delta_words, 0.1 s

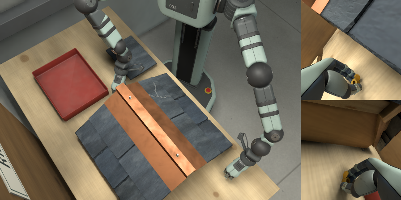R -156 1244 678, 1 100 0, -39 0 -92, 10, tips 14 26 104, 18 49 106, 4 49 105, -10 43 102. L 317 1244 296, 0 100 0, 80 0 61, 11, tips 13 -24 104, 18 -47 105, 4 -48 105, -11 -42 102. Base. Camera 2037, -1 89 46, 100 1 0

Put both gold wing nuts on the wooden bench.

R right 0 close 10t500505499i500496499m500498499r500500500 L right 0 close 11t499496499i500501500m500502499r500501500 B500500500
